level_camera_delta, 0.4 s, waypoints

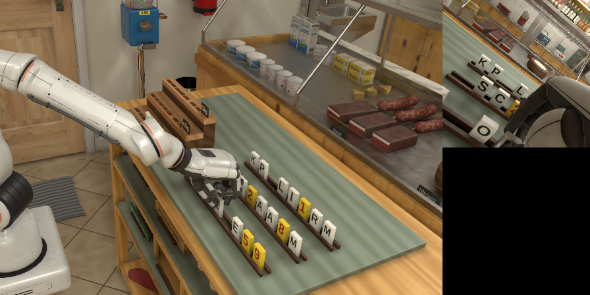R 40 712 957, 22 97 10, 86 -24 45, 9, tips 21 51 177, 33 81 178, 9 81 178, -14 57 93, -30 56 84. Base. Camera 784, 3 51 86, 100 -6 0

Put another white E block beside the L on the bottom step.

R500470500500499501491t502521493i499491497m499489496r500500493l501501493 B500500500
